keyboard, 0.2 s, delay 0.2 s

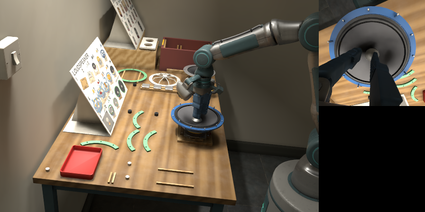R 205 668 1149, 1 100 -1, -66 0 -75, 27. Base. Camera 762, 4 49 87, 100 -8 0

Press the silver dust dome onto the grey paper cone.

> a7 r24 s7
